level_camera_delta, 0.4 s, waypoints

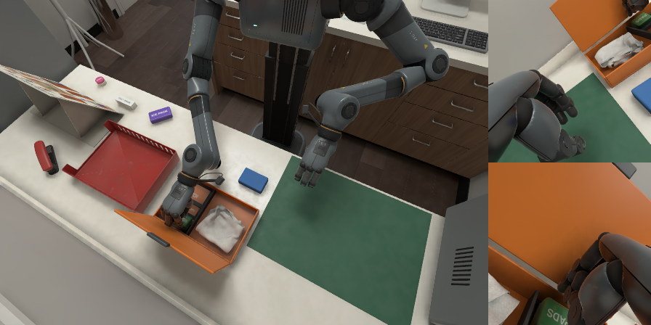R -245 731 160, -22 88 -42, -43 -47 -77, 0, tips 23 44 80, 24 47 124, 6 44 76, -13 40 67. L 151 672 296, -9 98 -16, 46 18 87, 27, tips 17 -25 123, 25 -68 124, 6 -69 125, -15 -69 121. Base. Camera 800, -5 89 45, 100 5 0

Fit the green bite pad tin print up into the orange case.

R504454509500500500500t500500500i500501500m500499499r500500500 L500500500500500500499t500500500i500500500m500501500r500501500 B500500500
